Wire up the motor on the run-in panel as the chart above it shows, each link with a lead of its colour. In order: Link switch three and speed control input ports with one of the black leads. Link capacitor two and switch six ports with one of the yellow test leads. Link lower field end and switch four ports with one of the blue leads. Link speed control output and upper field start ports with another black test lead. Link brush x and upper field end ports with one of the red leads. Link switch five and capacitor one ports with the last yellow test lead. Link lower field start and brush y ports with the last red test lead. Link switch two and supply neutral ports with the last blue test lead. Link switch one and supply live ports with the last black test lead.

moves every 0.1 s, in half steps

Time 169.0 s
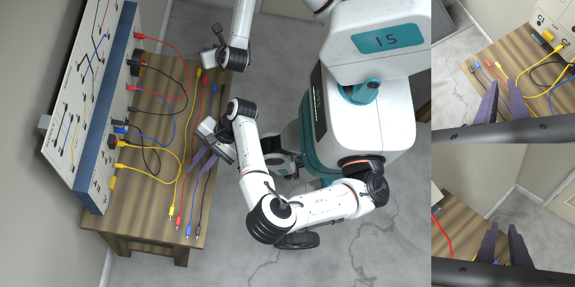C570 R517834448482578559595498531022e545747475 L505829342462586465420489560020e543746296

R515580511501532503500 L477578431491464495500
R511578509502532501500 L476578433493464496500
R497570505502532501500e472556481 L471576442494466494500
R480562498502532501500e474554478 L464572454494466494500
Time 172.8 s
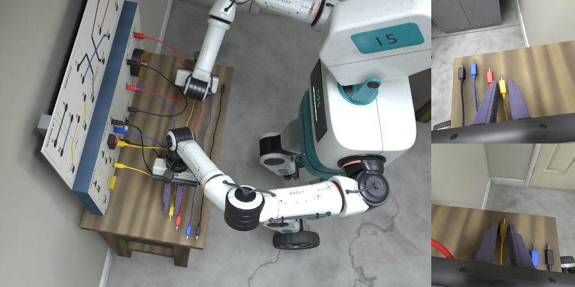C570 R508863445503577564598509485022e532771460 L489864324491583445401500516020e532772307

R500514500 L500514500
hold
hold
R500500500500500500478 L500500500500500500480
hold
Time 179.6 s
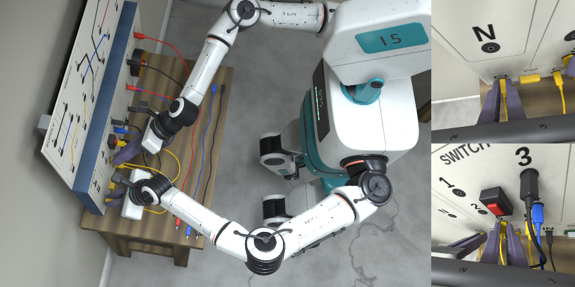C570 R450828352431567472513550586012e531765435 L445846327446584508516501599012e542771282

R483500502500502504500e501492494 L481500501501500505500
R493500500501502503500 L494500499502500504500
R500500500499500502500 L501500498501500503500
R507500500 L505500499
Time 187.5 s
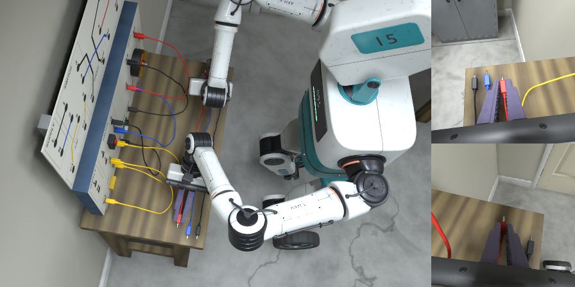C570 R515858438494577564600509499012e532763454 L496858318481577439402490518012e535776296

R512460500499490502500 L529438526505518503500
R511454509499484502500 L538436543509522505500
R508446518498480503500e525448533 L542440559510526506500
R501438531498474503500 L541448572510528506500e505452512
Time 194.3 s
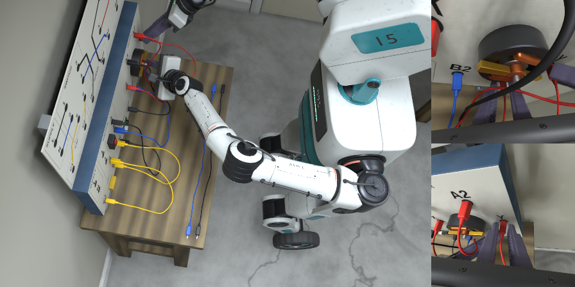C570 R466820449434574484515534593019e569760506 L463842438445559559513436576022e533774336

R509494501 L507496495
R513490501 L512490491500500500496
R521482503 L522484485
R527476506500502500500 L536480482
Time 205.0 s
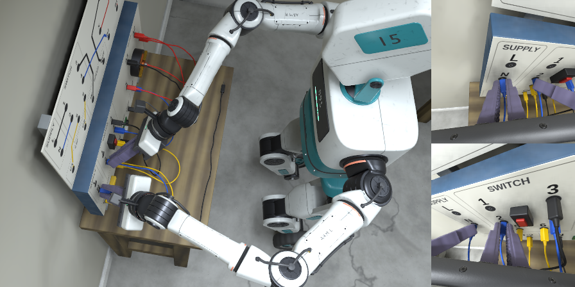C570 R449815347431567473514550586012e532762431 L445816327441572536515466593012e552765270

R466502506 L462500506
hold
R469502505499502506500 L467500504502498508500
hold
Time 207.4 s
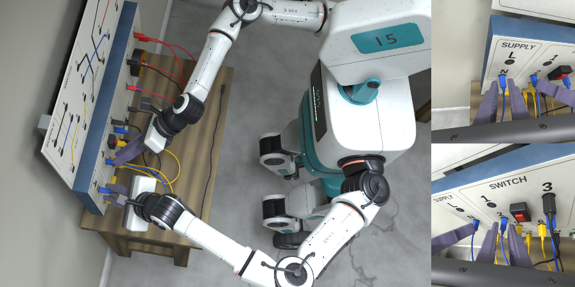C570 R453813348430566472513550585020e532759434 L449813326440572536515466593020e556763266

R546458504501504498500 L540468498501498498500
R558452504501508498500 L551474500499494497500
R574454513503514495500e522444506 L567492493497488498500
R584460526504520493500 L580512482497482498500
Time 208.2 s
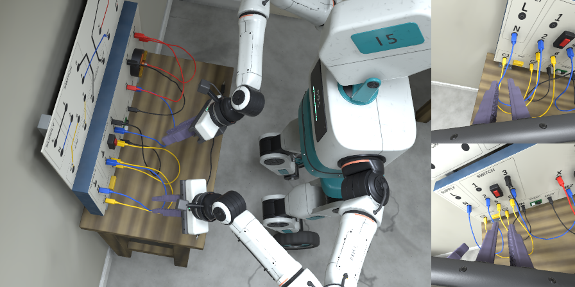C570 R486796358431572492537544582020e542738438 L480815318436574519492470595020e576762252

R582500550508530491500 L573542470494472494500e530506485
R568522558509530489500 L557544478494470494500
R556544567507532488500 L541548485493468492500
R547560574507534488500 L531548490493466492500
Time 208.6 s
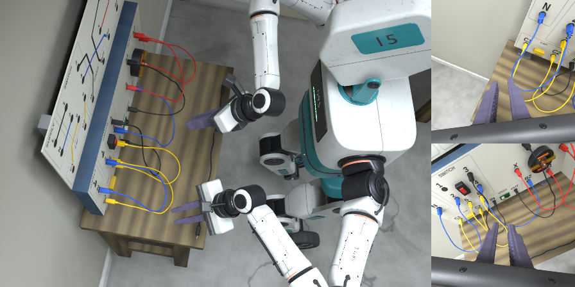C570 R504802373438577514560536571020e544734437 L494826313437578498467476591020e578763251

R545568574510536487500 L527548493492466493500
R543570573510536487500e490512497 L526548492492464493500
R544568572509534489500 L526548492494464494500
R543566573507534488500 L526548492494464494500
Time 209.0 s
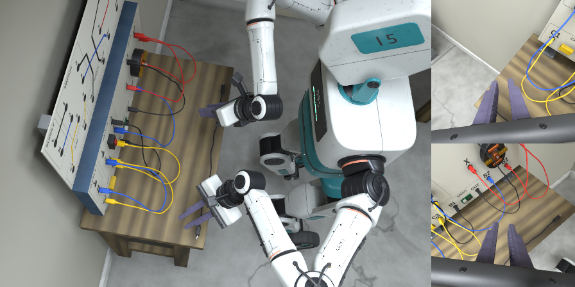C570 R513817389451580534580526554020e542737437 L500837311444580477442482580020e566761258

R542566575507534488500 L526548494493466496500
R540566574507534488500 L525546496491466495500
R538566570509534489500 L521542496492464493500
R531566566509536489500 L518538497494464494500e449510551
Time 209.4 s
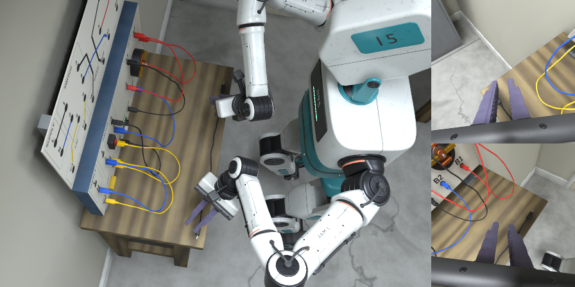C570 R521830404466581547592518535020e538743440 L505845310454580461424488565020e553763269

R526568563507536488500 L515534497494464494500e455512550
R519566562507534488500 L512530500494464494500e457516554
R518566561509534489500 L511530502492464493500
R519566559509536489500 L511530502492464493500
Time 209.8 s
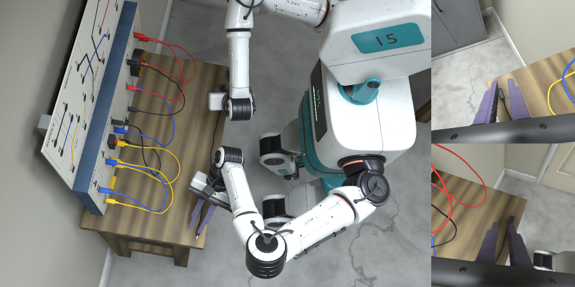C570 R526847420491580560600506506020e534753443 L508853310473579444408496538020e543767280

R518562557506534490500 L511528502493466496500
R516556553505530491500 L511526502495470497500
R511544541506522494500 L509520501496478495500
R508528526503514495500 L505512499498484496500
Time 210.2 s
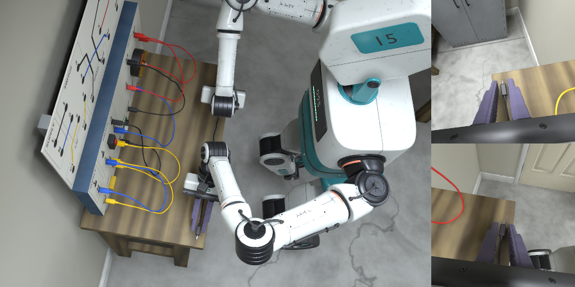C570 R529858430509577563599500486020e531763448 L510858310488577437402500518020e538772288

R505512512 L502506501
R501504503500502500500
L500500500
hold
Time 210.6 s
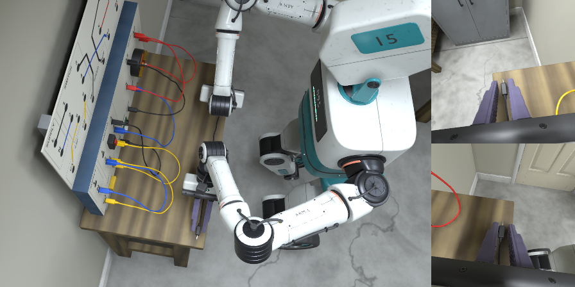C570 R530859431511577563599500484020e531764449 L510859310490577437401500516020e538773289

hold
hold
R500506500 L500508500
R500514500e499502490 L499516497
R500522500500498500500e497510489 L499522497
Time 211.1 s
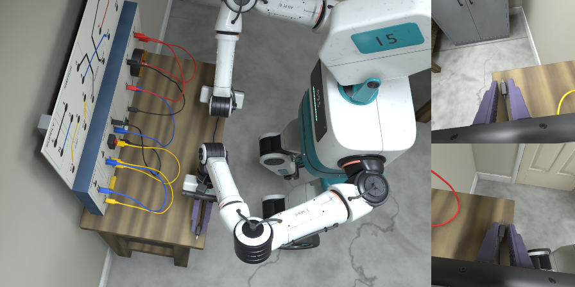C570 R530861431510577563599500484020e531765449 L510861310490577437401500516020e538774289

R498524499e497514494 L498524499500502500500
R500520500 L500520500
R500512500 L500514500
R500506500
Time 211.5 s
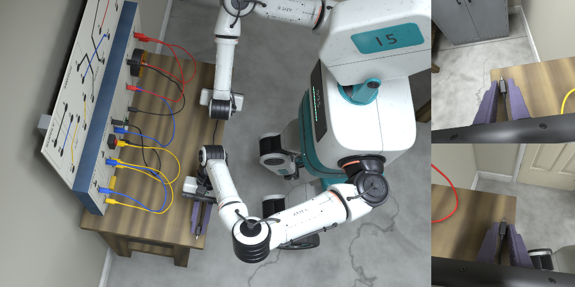C570 R530865431510577563599500485020e531767447 L510865310489577437402500517020e537776290

L500502500
hold
R500500500500500500480 L500500500500500500480
hold
hold
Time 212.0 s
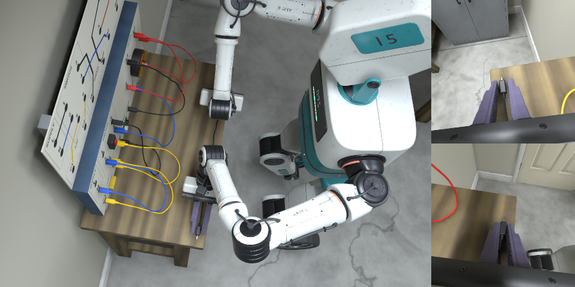C570 R530865431510577563599500485012e530767447 L510865310489577437402500517020e537777290

hold
hold
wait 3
R500494500 L500494500
R500486500 L500486500
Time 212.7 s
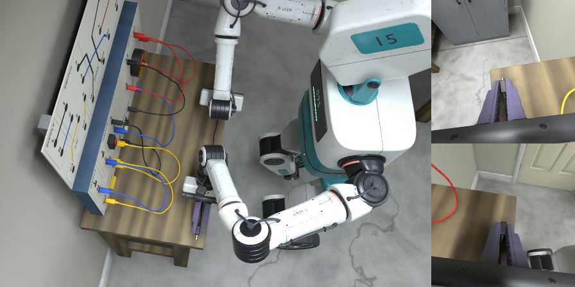C570 R530864431510577563599500485012e531767447 L510865310489577437402500517012e537776290

R499474497500498500500 L500476500500502500500
R496462491499496502500 L497468498500504500500
R491450476497490505500 L491462495502512501500
R484438460495482509500 L486460496501520503500
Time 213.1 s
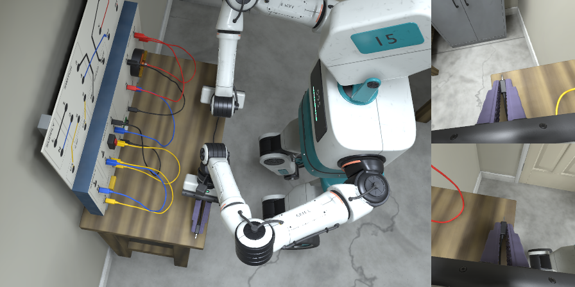C570 R528856428506578562599502489012e532762448 L509858309486577438402500522012e539772287

R481430445494474510500 L481460496501528503500
R476426438491470511500 L476460493503534502500
R470428432490468513500 L472456496503536502500
R467430430490468513500 L470452499502534504500
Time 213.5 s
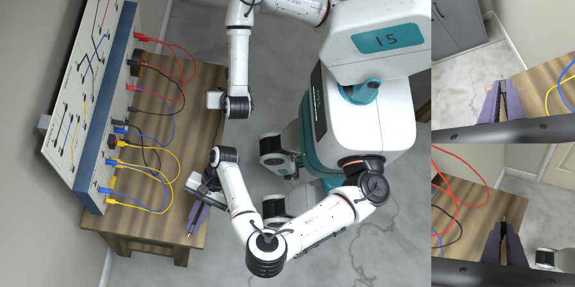C570 R523840415485581556599511510012e535751443 L504849308470578445411497545012e544765280

R462434430490468513500 L465448505502534504500
R456438428490468513500 L461442507503534502500
R453442429489468515500e517466482 L458440508503534502500
R452442428489468515500e518468485 L457440510503534502500
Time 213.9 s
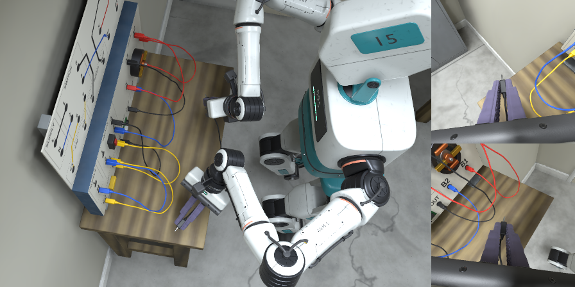C570 R514826399464583544592522533012e539743439 L495836310455578457426494567012e552758272

R453440426490468513500 L459438511502532504500
R453442426490466513500 L458438513502532504500
R452442428489466515500 L456438512503534502500
R452444428489468515500 L456440512503534502500
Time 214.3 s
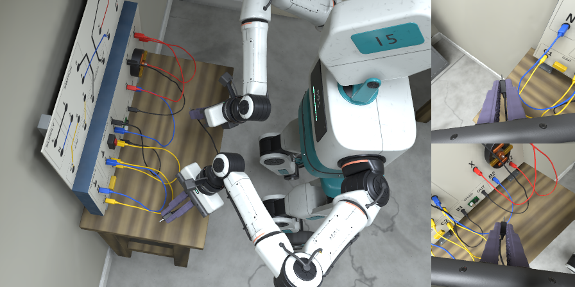C570 R503813383447581526578534553012e542738437 L486822312444578472445491583012e559755266

R446448429489468515500 L454444512502534504500e528490479
R440456433489468515500 L450450515504536505500e522492485
R433464436489468515500 L446454517504536505500
R429470438489466515500 L443458518502536504500
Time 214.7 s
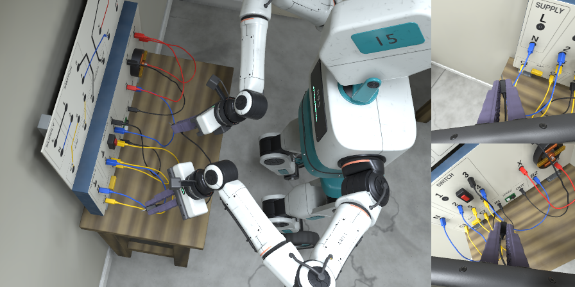C570 R490803367435576506559546567012e542738437 L475811316437577491470487594012e564754263

R426478443488466514500 L442464520503536502500
R424486447488468514500 L445470523503534502500
R422496450489468515500 L448478525502530504500
R423506458490468513500 L453484526502528504500
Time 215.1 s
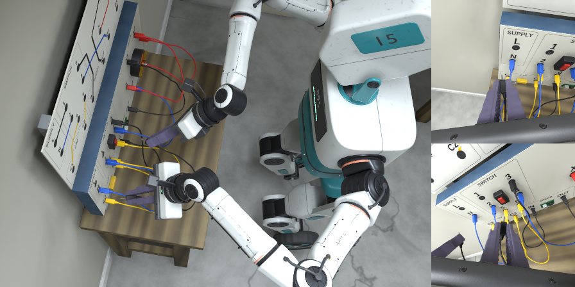C570 R474799355429568483536556575012e538743439 L463804321436576509495485599012e561755264

R424510463490470513500 L455488525502526504500
R431510464490472513500 L460488525502524504500
R449508473492478509500 L471492518501518503500
R466506483494486506500 L482494511502512501500
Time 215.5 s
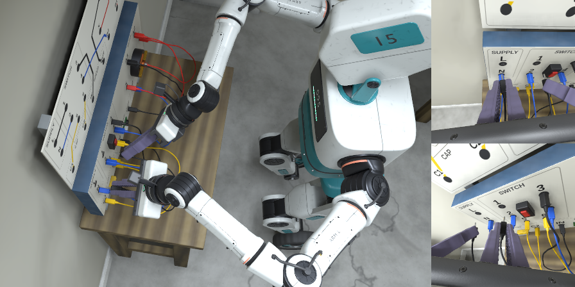C570 R459801347429561464515563576012e534752441 L454802326437575521513483598012e557757267

R484504491 L492496507
R497502498 L497498501500502500500
hold
hold
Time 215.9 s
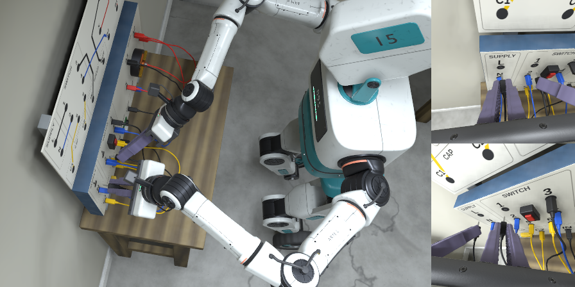C570 R457801346429559462513564576012e534753441 L453801326438575523516483597012e556757268

hold
R490500501499500502500 L490502501
R482500503 L480502502
R479502504 L477500503498500499500
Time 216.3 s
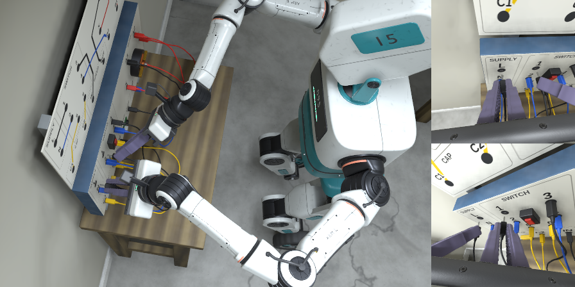C570 R454801347429559461512565575012e534754441 L450802327438575523516483597012e555757269

R480502502 L480500502
R482500503 L482500503500500500500
R482500503502502501500 L482500503
R477500503501502503500 L477500503
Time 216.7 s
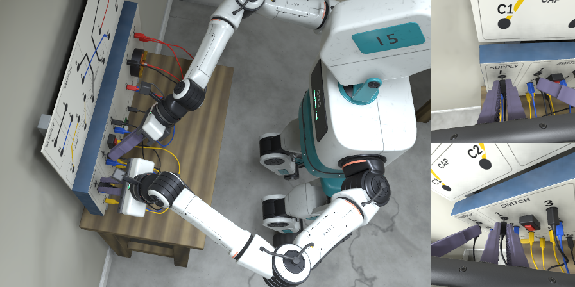C570 R451801347429559462512564576012e533755440 L447801327439576523516483597012e552758272

R471500506 L473500503501500503500
R466500506500502504500 L470500504501498505500
R459502506 L465500505
R461502507500504504500
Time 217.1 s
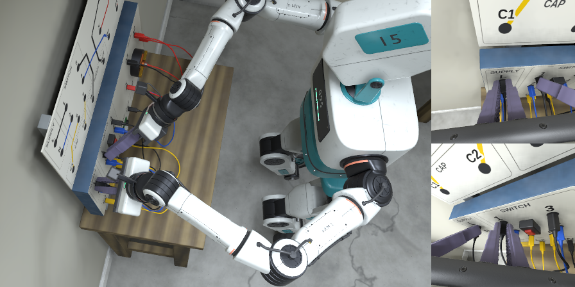C570 R449801347429559462512564576012e533757438 L445801328439576523515483597012e550758275

L470500504
L470500504502498508500
hold
hold
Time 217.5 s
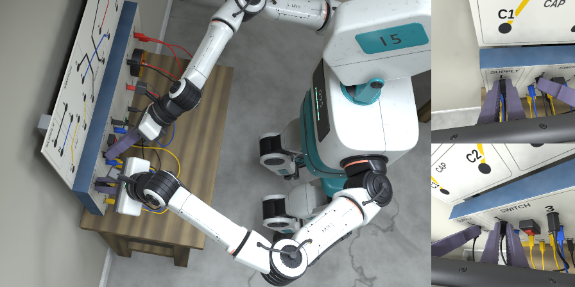C570 R449801347429559462513564576012e533757438 L445801328439576523515483597012e549758275

R482500503 L481500501501500505500
R492500502498502503500e504488505 L493500500501500503500e509492492
R502500501499500502500 L501500498e509492492
R506500501 L505500499e509494492
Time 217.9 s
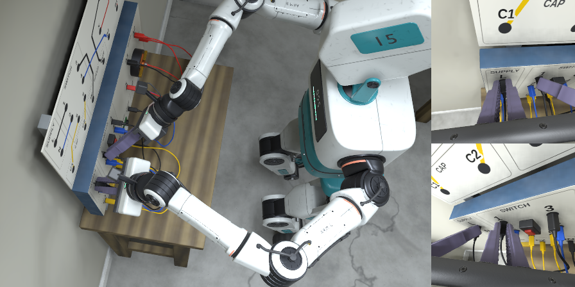C570 R449801347428558462512564576012e533755439 L445801328439576523516483597012e551757274

R505500499 L506500497e506496494
R505500499 Le502500497
hold
hold
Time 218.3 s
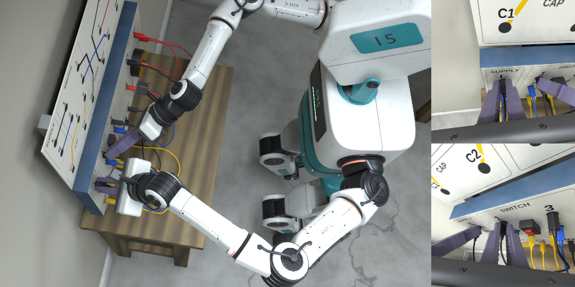C570 R449801347428558462512564576012e533755439 L445801328438575523516483597012e551757273

R504500498501500498510 L504500498499500497510
R501500498 L502500497
L502500497
hold
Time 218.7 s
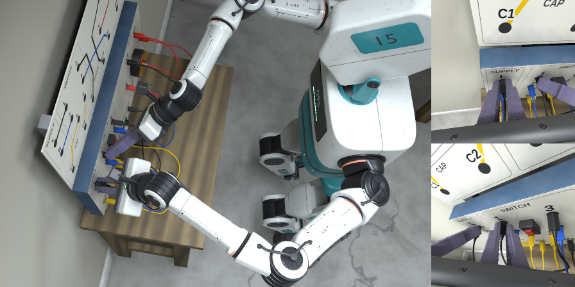C570 R449801347428558462512564576012e533755439 L445801327438575523516483597012e551757274

R505500499 L505500496
R506500501 L505498499
R508496507 L509494501
R512490507 L512490500
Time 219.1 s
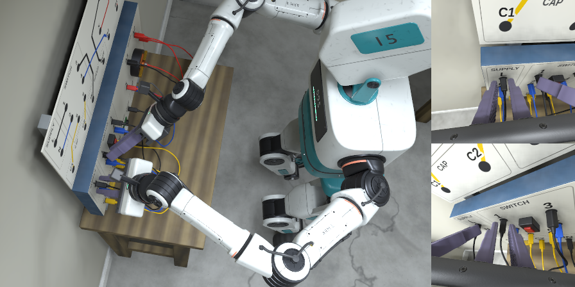C570 R451801348428559462512564576022e533755439 L447801327439576523516483597022e552757273

R522482510 L520480498
R530476515 L527472497
R540472528503500499500 L530470501498500499500
R546470541505500499500 L525472505497500498500
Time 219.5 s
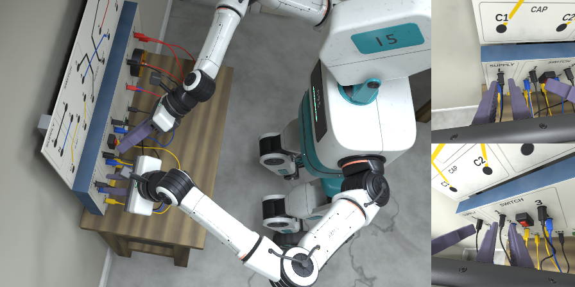C570 R458795353428559463512563577022e535750445 L452795327439576522515484597022e555754270

R555472553509500496500 L519478507495500497500
R565478563513498494500 L518486506495500497500
R569482568516498493500 L517492503
R571484569516498493500 L513492501497500498500
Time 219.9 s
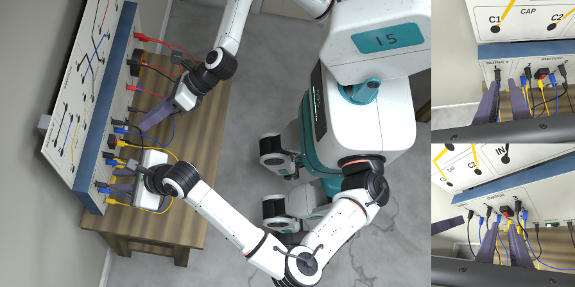C570 R473790367431565468513555582022e541742458 L456792328440577520515486598022e556752271

R571484569516498493500e539464553 L514494499
R570484571518500492500 L519494499497502498500
R569488572521500491500 L535492492
R565492575522498490540 L549490487498500496540
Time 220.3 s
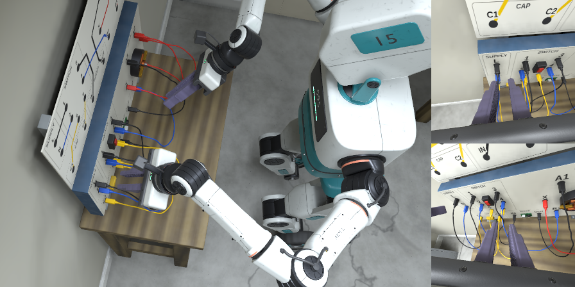C570 R488787382435572477515543589022e550736470 L462790327441579519516489598022e559751269

R563492578522498490540 L562488481496500495540
R559494578522500490540 L572486479495500497540
R554494571518500492540 L576484481495500497538
R548494560512500495500 L570482483495500497500e542492476
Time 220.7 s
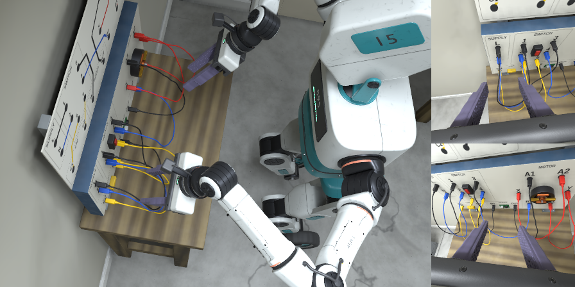C570 R501785398439578486516529594062e558734480 L478787322443580516515492598062e568750262

R536496546 L553486489
R523496532 L534492494498500496500
L515498497
R501500503501500498500
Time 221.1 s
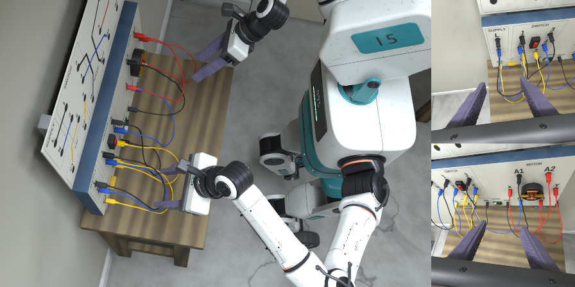C570 R505785404439578487516528595070e562735486 L484785321444581514515493599070e572749259

hold
L500498500
hold
hold
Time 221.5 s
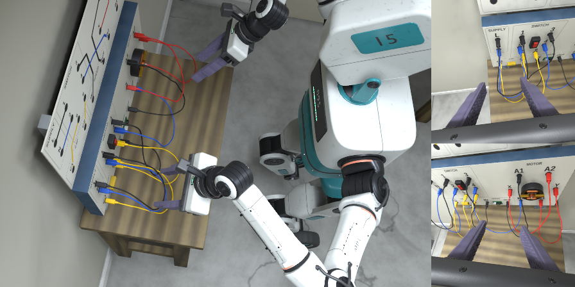C570 R505785404439579488516528595070e562735486 L484785321444582514515493599070e572749259

hold
hold
hold
hold
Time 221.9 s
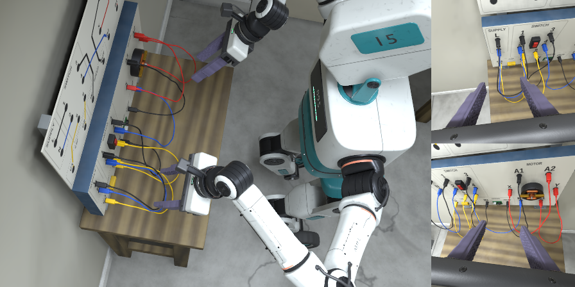C570 R505785404440579488517528595070e562735486 L484785321444582514515493599070e572749259

hold
hold
hold
hold
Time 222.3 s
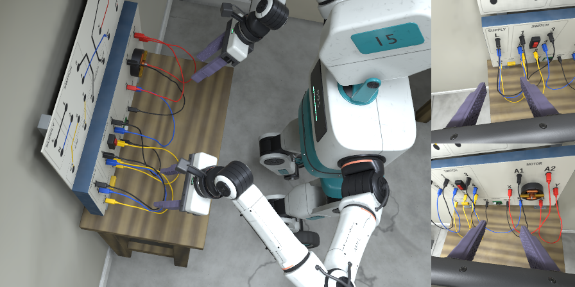C570 R505785404440579488517528595070e562735486 L484785321444582514515493599070e572749259

done
